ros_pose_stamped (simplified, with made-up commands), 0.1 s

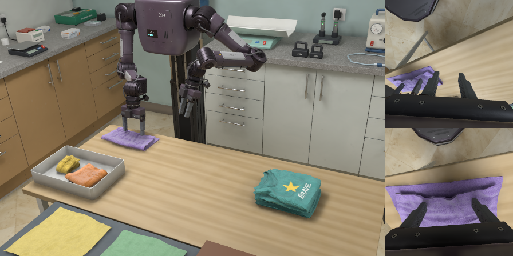R 432 8 40, 15 -1 -99, 7 100 0, 95. L 350 245 142, 32 -19 -93, 50 87 0, 40. Base. Camera 1823 1126 985, -76 -44 -47, -47 88 -5
right_pose: {position: {x: 0.4318, y: 0.0077, z: 0.0401}, orientation: {x: 0.037, y: 0.996, z: -0.001, w: 0.075}}
right_gripper: {position: 0.0950}
left_pose: {position: {x: 0.3497, y: 0.2451, z: 0.1417}, orientation: {x: 0.254, y: 0.948, z: -0.049, w: 0.185}}
left_gripper: {position: 0.0400}
base: {forward: 0.0000, left: 0.0000, turn_left: 0.000}

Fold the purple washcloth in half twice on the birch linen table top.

right_pose: {position: {x: 0.4316, y: 0.0086, z: 0.0398}, orientation: {x: 0.036, y: 0.996, z: -0.002, w: 0.077}}
right_gripper: {position: 0.0900}
left_pose: {position: {x: 0.3499, y: 0.2453, z: 0.1417}, orientation: {x: 0.254, y: 0.948, z: -0.049, w: 0.185}}
